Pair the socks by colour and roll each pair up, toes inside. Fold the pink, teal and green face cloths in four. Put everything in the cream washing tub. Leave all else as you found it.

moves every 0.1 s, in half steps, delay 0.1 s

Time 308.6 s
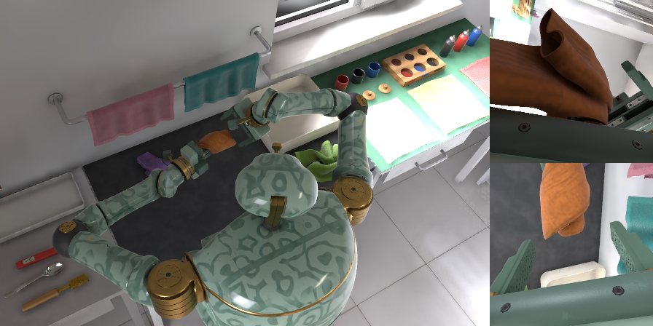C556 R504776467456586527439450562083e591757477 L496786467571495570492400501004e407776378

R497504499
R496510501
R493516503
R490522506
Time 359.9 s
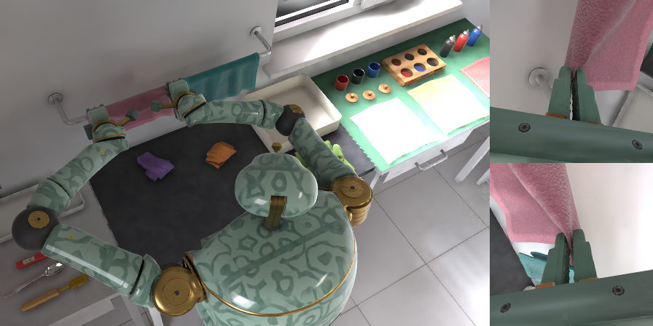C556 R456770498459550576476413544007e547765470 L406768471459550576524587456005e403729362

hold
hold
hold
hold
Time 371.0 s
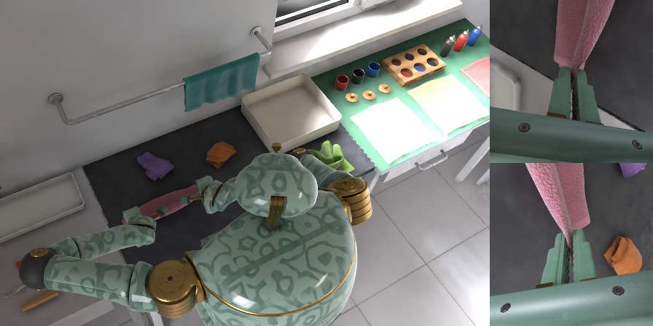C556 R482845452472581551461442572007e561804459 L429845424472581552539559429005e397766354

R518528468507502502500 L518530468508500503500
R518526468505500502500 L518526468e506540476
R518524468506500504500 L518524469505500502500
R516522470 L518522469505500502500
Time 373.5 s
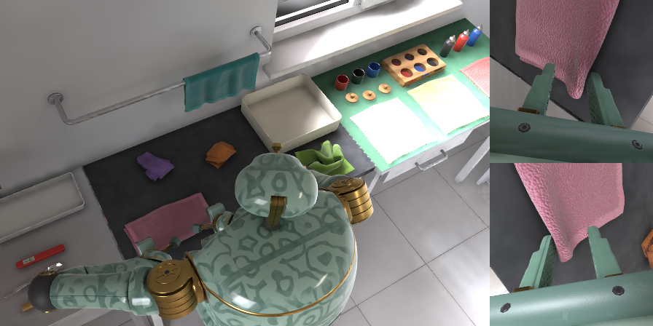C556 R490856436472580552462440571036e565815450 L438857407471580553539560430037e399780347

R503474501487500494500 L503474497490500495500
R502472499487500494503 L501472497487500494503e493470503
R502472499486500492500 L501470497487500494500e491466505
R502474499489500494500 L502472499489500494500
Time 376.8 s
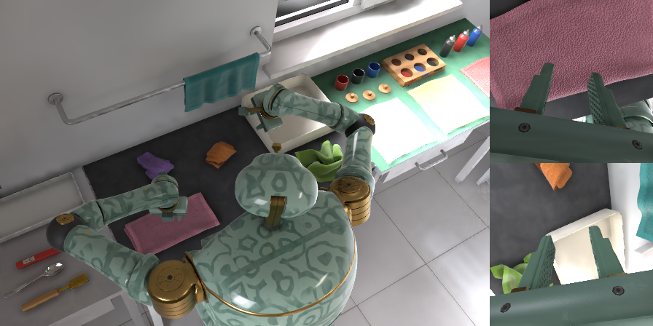C556 R524789492478589539457455579039e601774473 L460845431501599513600498502040e406768379

R517424560503500501500 L545520528493472498500
R518422559e492468507 L545518528491472499500
R518424559503500501500 L546518530492470501500
R517424560 L546518530494470500500
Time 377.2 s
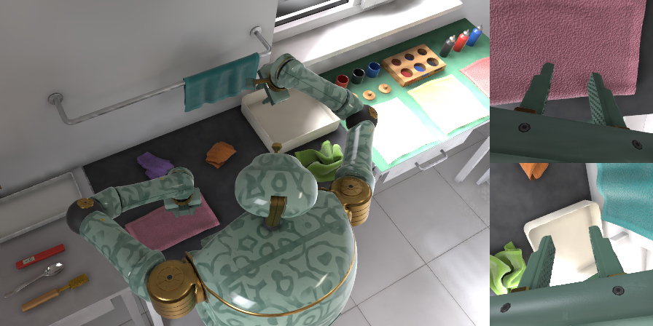C556 R528773505478589540457455578039e601766474 L470849437500600507597498523040e414770391

R517426560 L545518528493472498500
R516434552503500501500 L539514524493476498500
R512442543e488464502 L534512521495480498500
R510458531e490470502 L525510516497484499500
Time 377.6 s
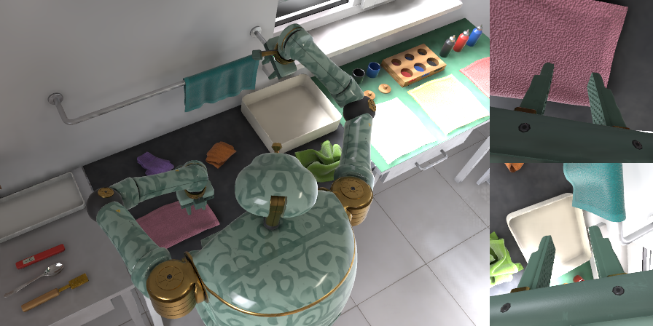C556 R531759516477589540457454578039e597758476 L478853443500600501591500542040e424772400

R506470521e492482501 L517506511498490501500
R504486509e498490501 L510504503498494501500
R501494502e500496500 L503500501
hold
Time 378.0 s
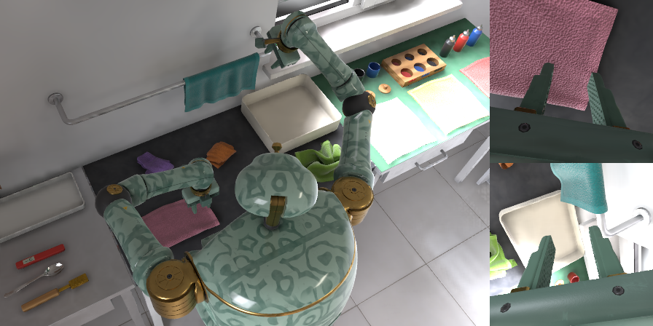C556 R533754521477589540457454578039e595753476 L482854445500600499588501548040e429773403

hold
hold
hold
L500504500
L500512500
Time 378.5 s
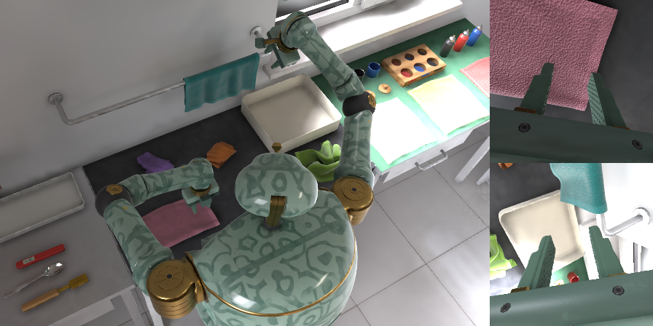C556 R532754520477588541457453578039e595753476 L481854445500600499588501548040e429773403

L500520500502502499500
L500524500
L498522501502500499500
L500516500
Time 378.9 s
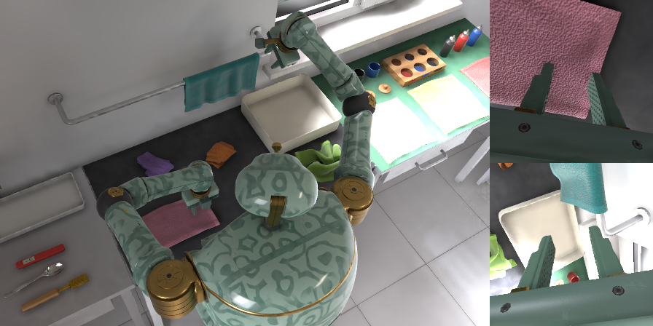C556 R532754520477588541457453578039e595753476 L481859445500600500588500547040e430776403

hold
hold
hold
L499500498
L499504498
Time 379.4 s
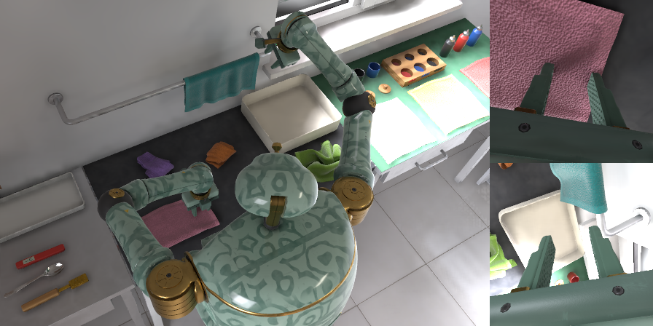C556 R532754520477588541457453578039e595753476 L481860445500600500588500548040e430778403

L500506500
L500506500
L500504500
L499506498
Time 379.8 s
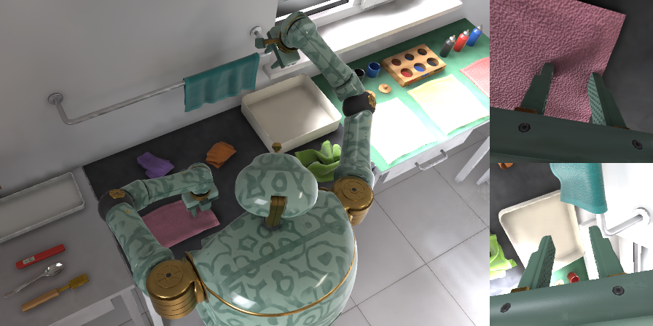C556 R532754520477588541457453578039e595753476 L481861445500600500588500548040e430778403

hold
hold
L499504498500500500495
L497504497
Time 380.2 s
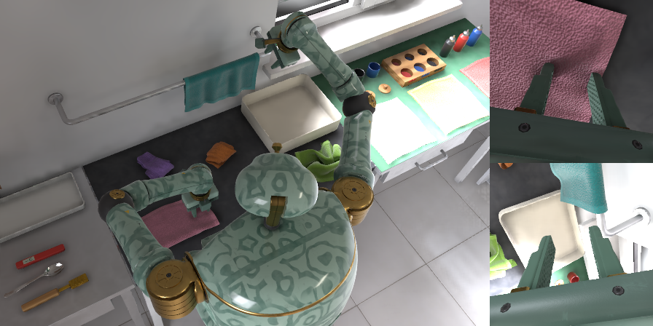C556 R532754520477588541457453578039e596753476 L481862445500600501588500548040e430779402

L494504496500500500493
L494506496
L494506496500500500496
L492504495
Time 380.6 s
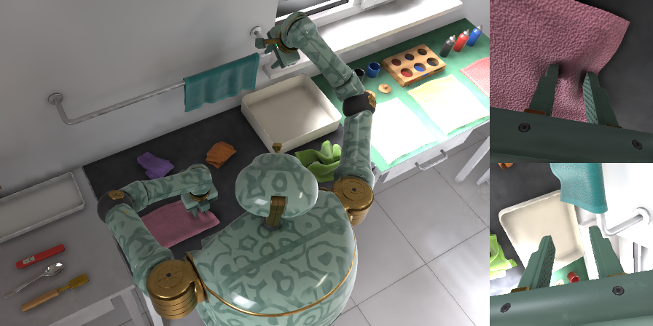C556 R533754520477588541457453578039e596753476 L481862445500600501588499548026e430779402

L492504495500500500494
L492506495
L493506494498500501495
L492506495
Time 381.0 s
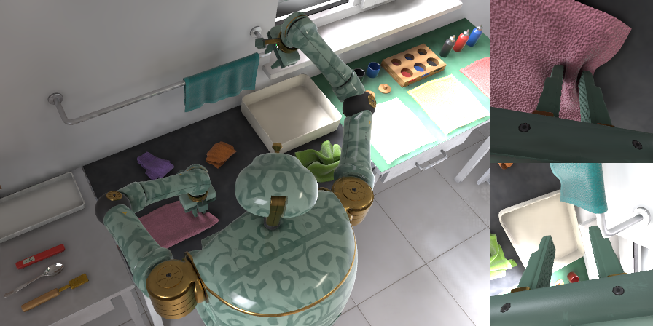C556 R533754520477588541457453578039e596753476 L479862444501600501588499548015e428779401

L492506495500500500495
L492506495
L492506495500500500496
hold
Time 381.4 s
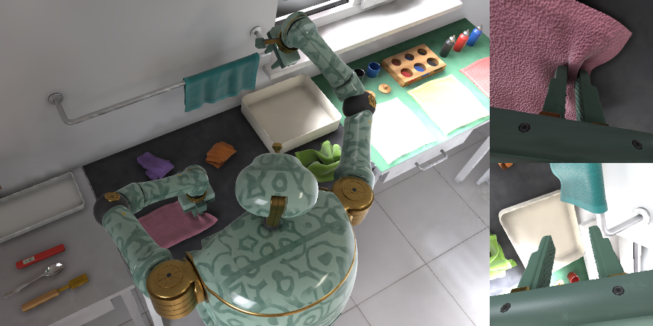C556 R533754520477588541457453578039e596753476 L478862444501600501588499547010e427779400

L494506496499500503495
L494506496499500503495
hold
hold
hold
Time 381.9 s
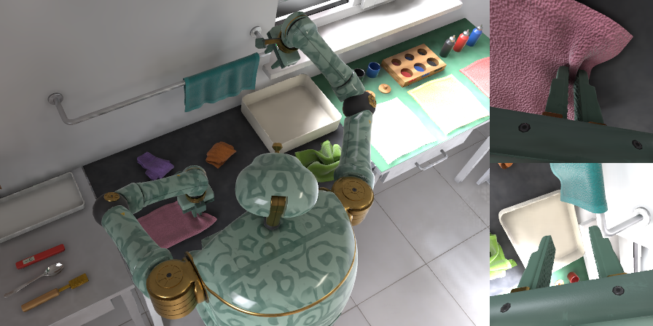C556 R533754520477588541457453578039e595753476 L478862443501600501588499547009e427778400

hold
L497494497
L496488495
L494478496498498501500
L494468496
L492462495
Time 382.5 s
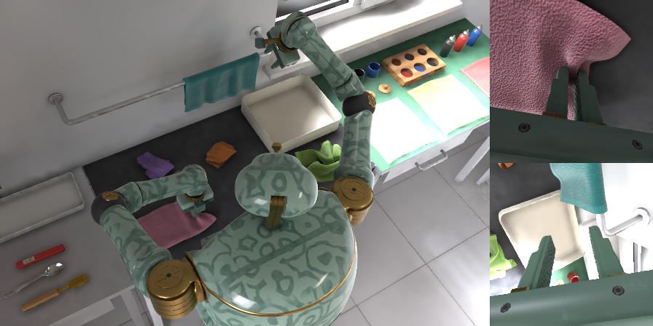C556 R532754520477588541457453578039e595753476 L477859443500600500588500548008e426777400

L488464492501500497500
L483468489500500496500
L480470488502500495500
L478472487502500495500
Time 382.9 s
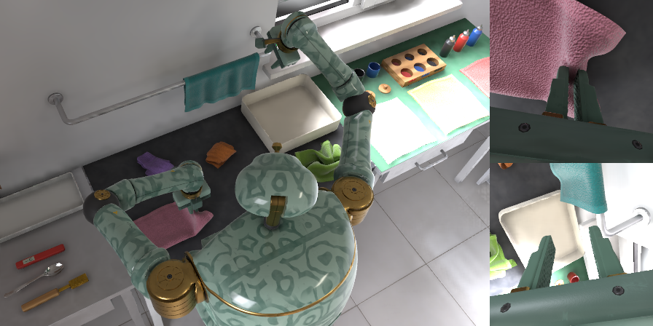C556 R532754520477588541457453578039e595753476 L475852442502600501588498548008e422772398

L475474486504500494500
L475478484503500492500
L473482485505500490500
L472486483506500489500
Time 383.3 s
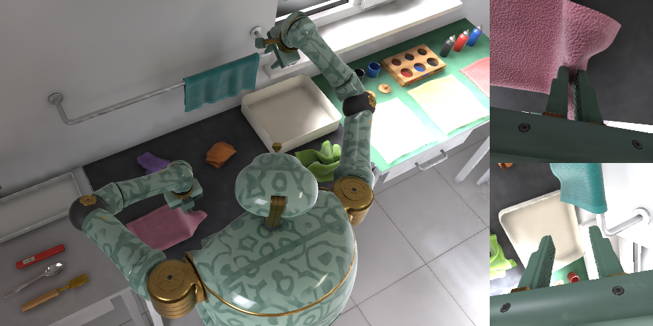C556 R532754520477588541457453578039e596753476 L470847439506600504587493548008e415769392

L471490481506500489500
L470490484506500487500
L470490484506500487500
L470492484506500487500
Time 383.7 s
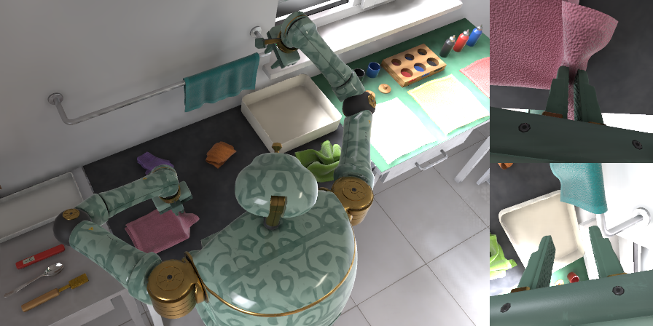C556 R532754520477588541457453578039e595753476 L463844435515599508587483547008e408769382

L470494484508500488500
L472498483508500486500
L469502482508500486500
L469506482508500486500
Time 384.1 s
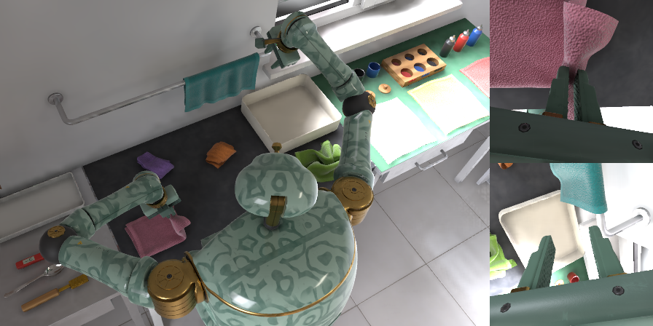C556 R532754520477588541457453578039e595753476 L457843432523596513585473546008e402770370

L472508483508500486500
L478508487506498489500
L484504491505498492500
L492502495
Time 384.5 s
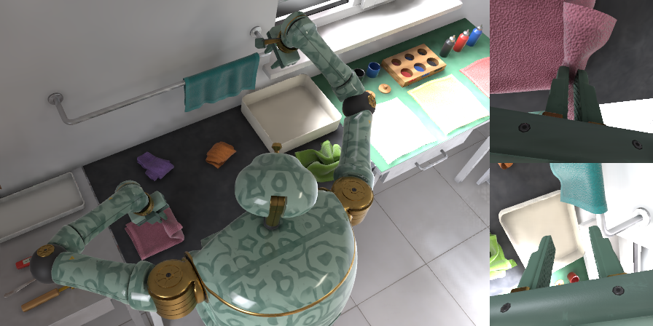C556 R532754520477588541457453578039e595753476 L451845429532593518582463545008e399772359

hold
hold
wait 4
L497502497501500497500
L492504495503500492500
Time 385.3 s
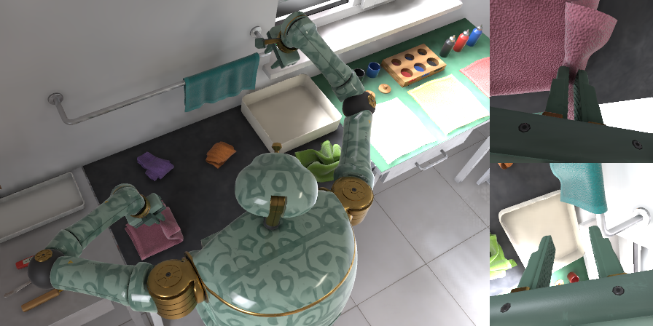C556 R532754520477588541457453578039e595753476 L450845428534592519581461545008e399773357

L485508493506500489500
L481510490510500486500
L480512488511500483500
L479512489511500483500
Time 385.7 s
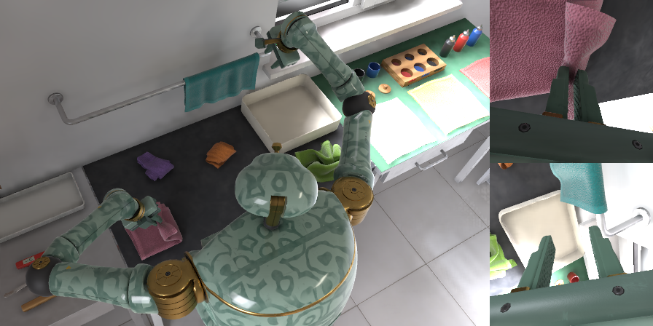C556 R532754520477588541457453578039e595753476 L447847427540589522578454543008e398774352

L479514491509500484500
L482516492509500484500
L484518491509500484500
L486520490508500486500
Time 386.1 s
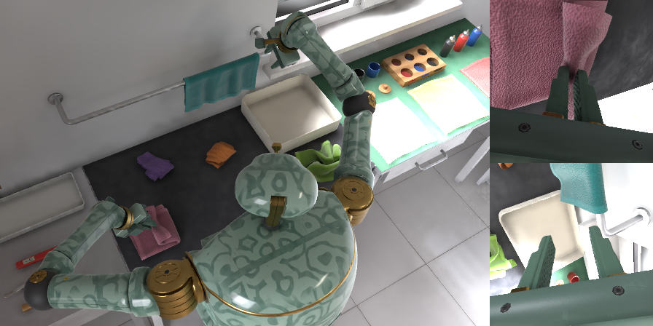C556 R532754520477588541457453578039e596753476 L443850425551581528571442539008e398777345

L486520490508500486500
L486520492508500486500
L489518494506500489500
L492512495505500492500
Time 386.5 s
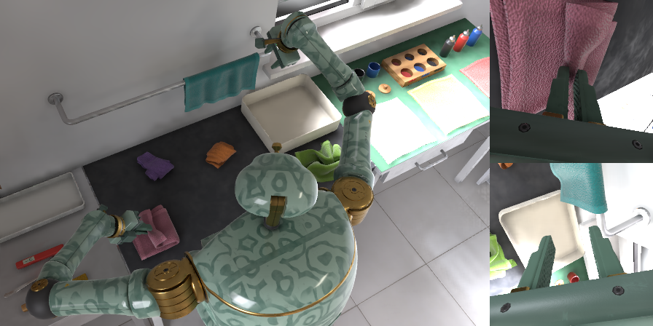C556 R532754520477588541457453578039e595753476 L440854423559574532565433536008e399781342

hold
hold
hold
hold
L504496500500500500511
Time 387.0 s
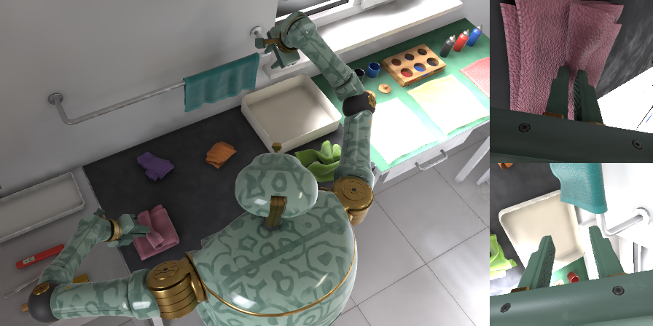C556 R532754520477588541457453578039e595753476 L439856422562571533562430534008e400783341

L507492502500500500521
L508490503
L508490503500500500510
L510490503
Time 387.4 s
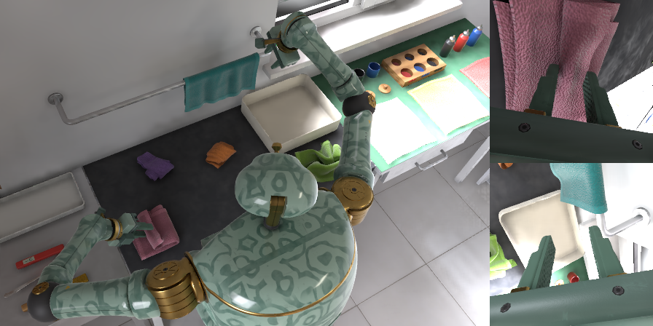C556 R532754520477588541457453578039e595753476 L440855423562571533562430534029e399782341

L510490503500500500511
L508490503
L508490505500500500510
L508490505
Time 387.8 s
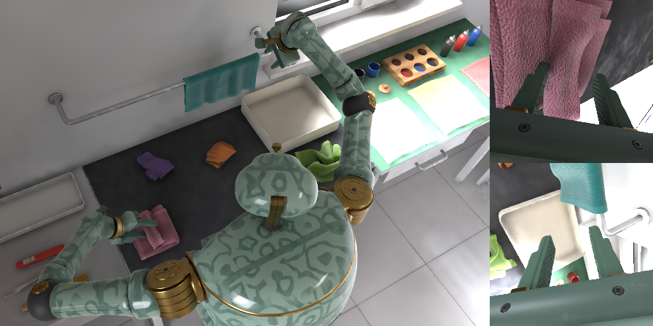C556 R532754520477588541457453578039e595753476 L441853423562571533562430534050e399782341

L508492503
L504494500
hold
hold
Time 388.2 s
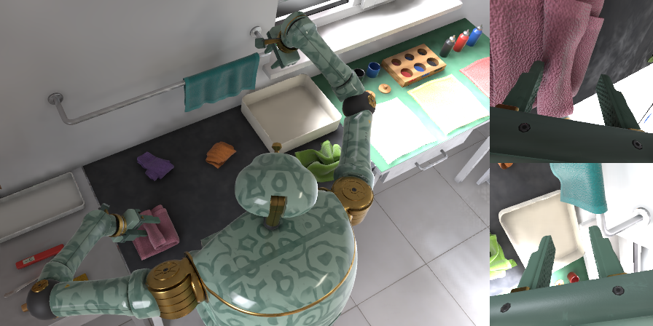C556 R532754520477588541457453578039e595753476 L443851424562571533562430534060e399781342

L500500500
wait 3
L502500499498500505500
L502502499492500514500
L504502499487500522500
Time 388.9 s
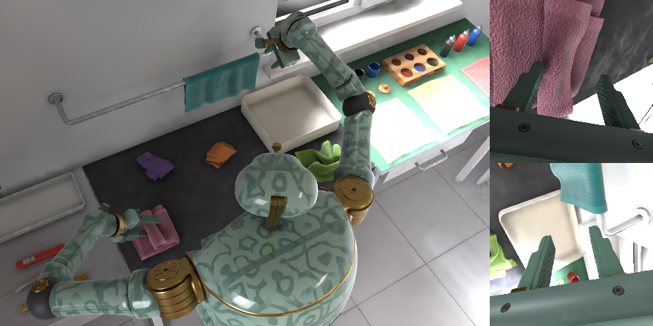C556 R532754520477588541457453578039e595753476 L443851424561572533563431534060e399781342

L501504497485500527500
L501504497484500530500e495474536
L500504496482500532503
L500504496482500532500
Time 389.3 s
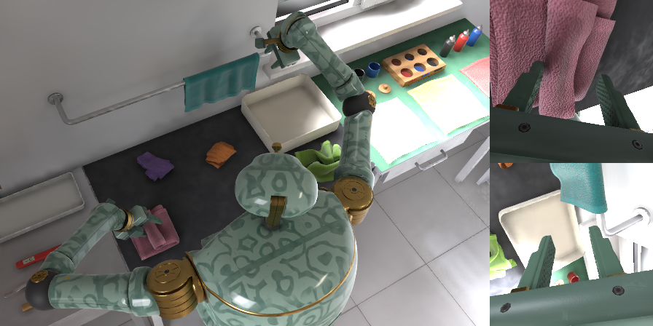C556 R532754520477588541457453578039e595753476 L443852424547585525574447541060e398777347

L501506497482500532500
L501508497482500532500
L500508496482500532500
L499508496482500531500
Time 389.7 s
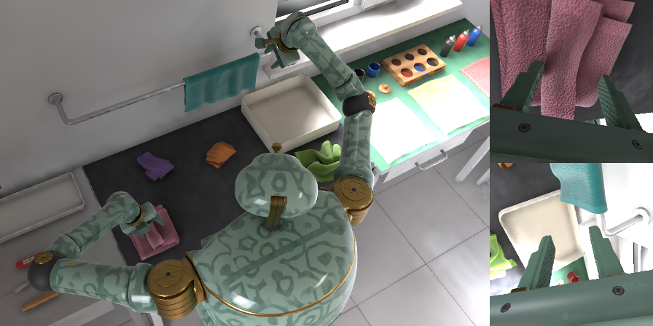C556 R532754520477588541457453578039e595753476 L443854424525596514584471546063e399774357

L499506496482500532503
L499508496482500532500
L499508496484500530500
L494508496486500525500
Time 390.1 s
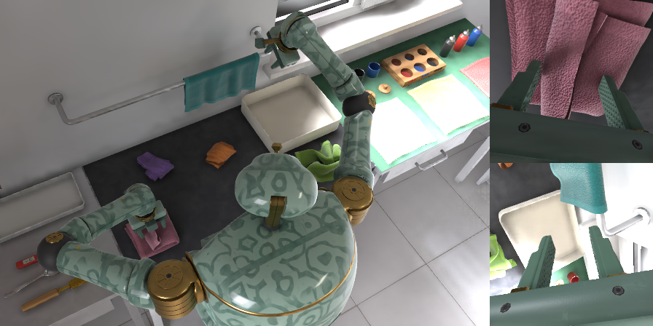C556 R532754520477588541457453578039e595753476 L443855423502600502588497548066e402772369

L491506493488500520500
L486502492494500511500
L486500490498500505500
L486498490
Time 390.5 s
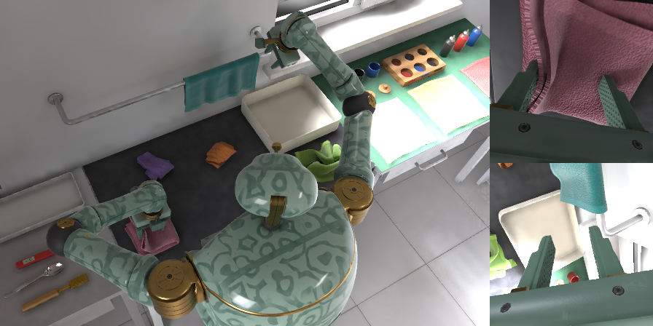C556 R532754520477588541457453578039e595753476 L441857422488599494587513548066e405771377

L486496490
L484496491
L484494491
L486494490
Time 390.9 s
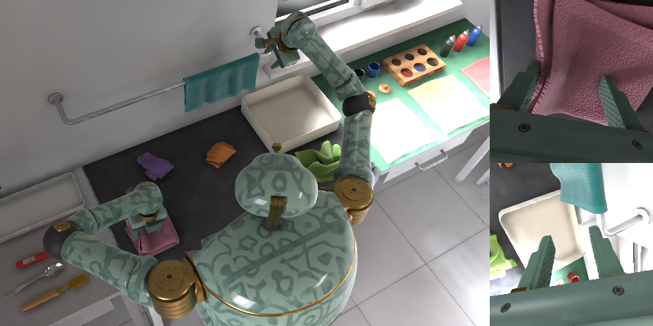C556 R532754520477588541457453578039e595753476 L438856420488599494587514548066e404770374

L486494490
L488496492
L492496495
hold
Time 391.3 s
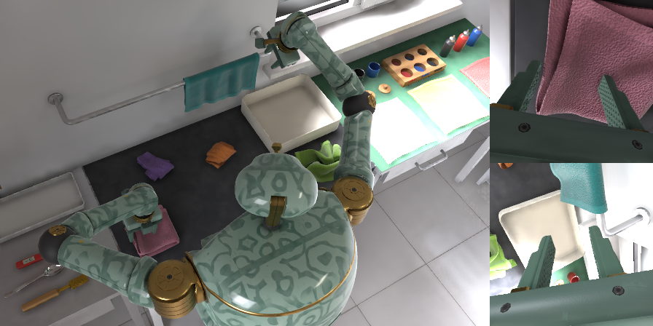C556 R532754520477588541457453578039e595753476 L435855419488599494587514548066e402769371

L499498498
hold
hold
L500488500502504499497
L501476502506508498494
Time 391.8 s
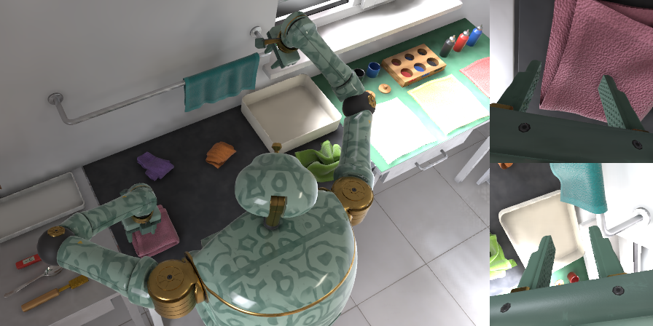C556 R532754520477588541457453578039e595753476 L434855418488599494587514547066e402769370

L500460506507514497500
L502448510509520495495
L506436515510526492500
L506428521512530491497
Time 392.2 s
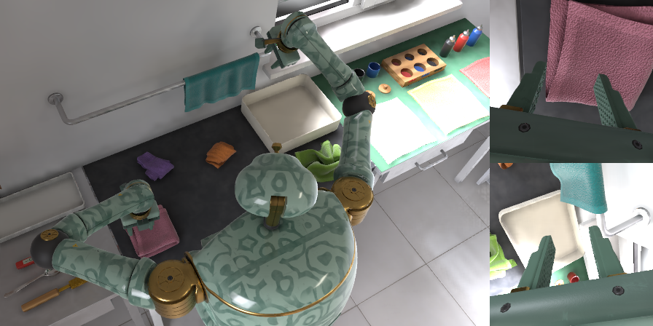C556 R532754520477588541457453578039e595753476 L435846420491600501592508538055e400766367

L508426527509534490500
L510426532506536489500
L512428536505534490500
L512428536503534490495
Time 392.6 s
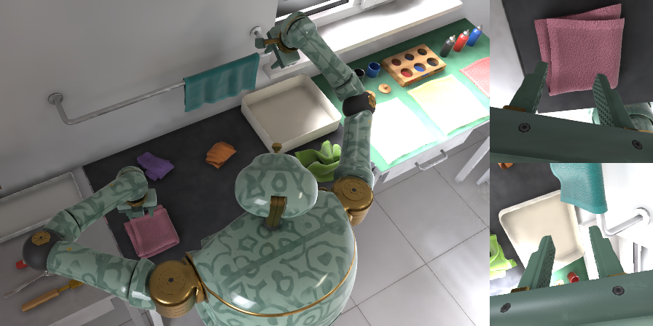C556 R532754520477588541457453578039e595753476 L436830426499600508599500514052e398760363

L514428535503534490500
L514428535505534490500
L514428535505534490500
L513430534505534490496
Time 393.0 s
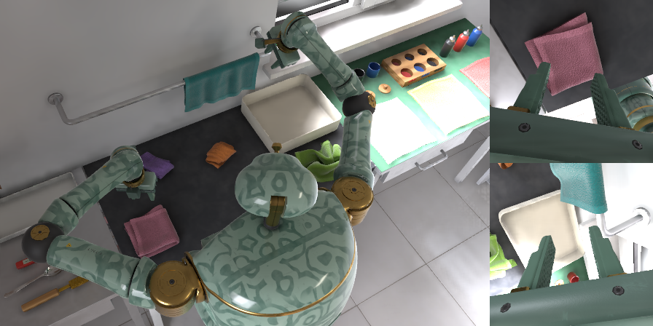C556 R532754520477588541457453578039e595753476 L439815434509599510599492489047e399754366

L512428536505536490500
L512428536503536490500
L511430534504532494500
L511432534506532500497
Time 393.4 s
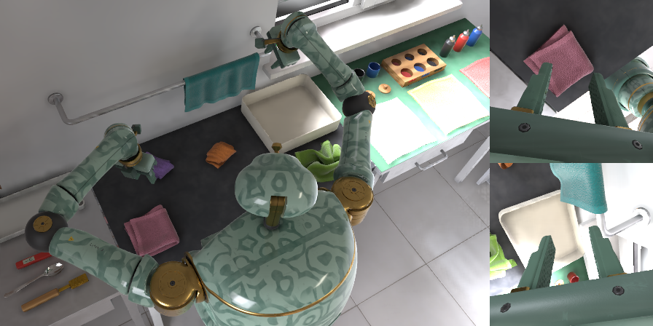C556 R532754520477588541457453578039e595753476 L442801441518598508592486464043e401749370

L511432534507530506500
L511436534509528512500
L509438535511526517500
L508440538513524523500
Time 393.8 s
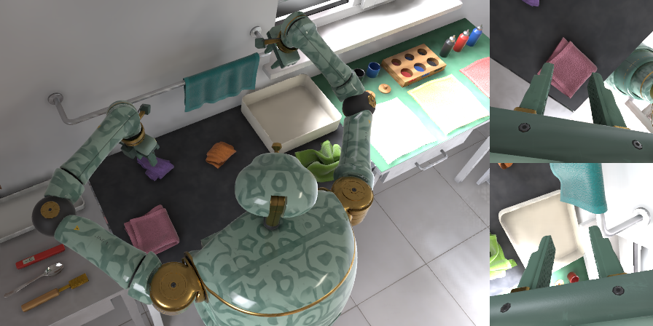C556 R532754520477588541457453578039e595753476 L444787449515598510583493444040e405743377

L508440538512524525500
L508438538512524525500
L510438537513524523500
L510438537513524523500
